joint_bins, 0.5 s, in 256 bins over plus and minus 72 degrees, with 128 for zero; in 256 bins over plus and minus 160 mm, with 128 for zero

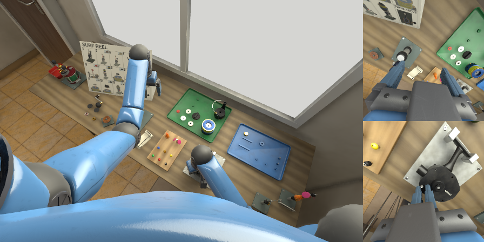R joints -39 -12 108 1 -96 13, 298 -37 64, -1 1 -100, 43 -90 -1, 12. L joints 2 32 78 0 -110 -2, 615 236 218, 0 0 -100, 0 -100 0, 94. Torso joints 788. Base. Camera 94 9 896, 48 6 -87, 12 -99 0

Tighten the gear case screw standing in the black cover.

125 135 122 128 127 130 28 128 127 129 128 128 128 255 128 128 128 128
